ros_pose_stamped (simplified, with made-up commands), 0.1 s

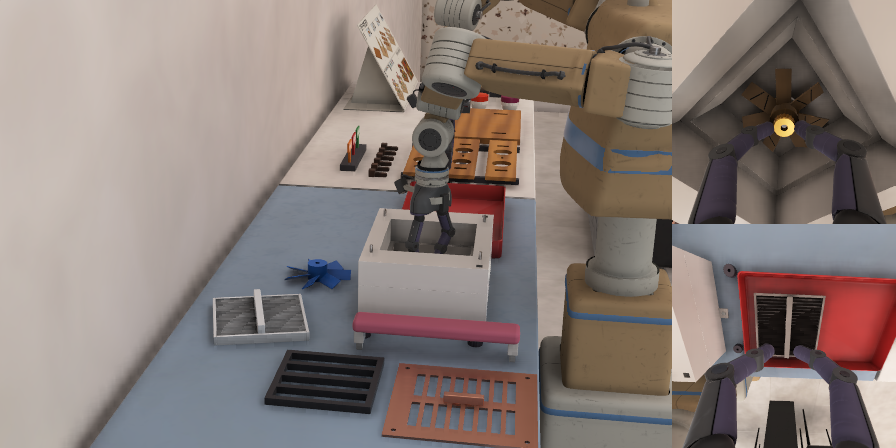R 335 -304 954, 0 0 -100, 0 -100 0, 22, tips 0 -20 146, 0 19 146. L 345 -3 854, 0 0 -100, -60 -80 0, 22, tips 0 20 144, 0 -19 145. Base. Camera 219 1773 1576, 16 -93 -35, -99 -17 0
right_pose: {position: {x: 0.3349, y: -0.3037, z: 0.9538}, orientation: {x: -1.000, y: -0.001, z: 0.000, w: 0.000}}
right_gripper: {position: 0.0222}
right_thumb: {thumb_x: 0.0000, thumb_y: -0.0197, thumb_z: 0.1460}
right_index: {index_x: 0.0000, index_y: 0.0191, index_z: 0.1464}
left_pose: {position: {x: 0.3445, y: -0.0028, z: 0.8542}, orientation: {x: 0.948, y: -0.317, z: -0.002, w: 0.000}}
left_gripper: {position: 0.0221}
left_thumb: {thumb_x: 0.0000, thumb_y: 0.0201, thumb_z: 0.1440}
left_index: {index_x: 0.0000, index_y: -0.0187, index_z: 0.1449}
base: {forward: 0.0000, left: 0.0000, turn_left: 0.000}

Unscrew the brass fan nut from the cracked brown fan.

right_pose: {position: {x: 0.3354, y: -0.3031, z: 0.9541}, orientation: {x: -1.000, y: -0.001, z: 0.000, w: 0.000}}
right_gripper: {position: 0.0223}
right_thumb: {thumb_x: 0.0000, thumb_y: -0.0205, thumb_z: 0.1461}
right_index: {index_x: 0.0000, index_y: 0.0193, index_z: 0.1464}
left_pose: {position: {x: 0.3455, y: -0.0027, z: 0.8538}, orientation: {x: 0.843, y: -0.537, z: -0.003, w: 0.000}}
left_gripper: {position: 0.0039}
left_thumb: {thumb_x: 0.0000, thumb_y: 0.0001, thumb_z: 0.1360}
left_index: {index_x: 0.0000, index_y: 0.0133, index_z: 0.1299}
base: {forward: 0.0002, left: -0.0001, turn_left: 0.000}
